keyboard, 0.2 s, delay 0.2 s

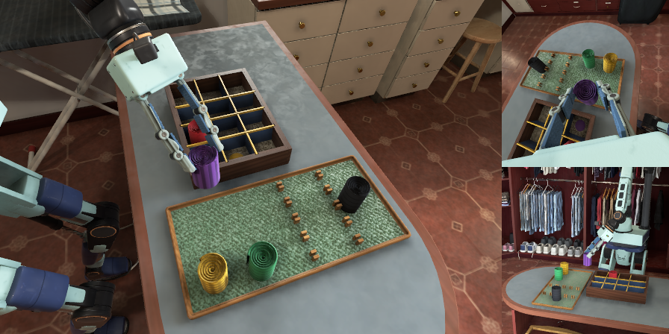R -76 387 324, 48 76 -44, -68 1 -73, 51. Base. Camera 567, 3 80 60, 100 -3 0

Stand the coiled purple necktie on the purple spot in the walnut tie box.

> a4 f9 w36 q5 x10
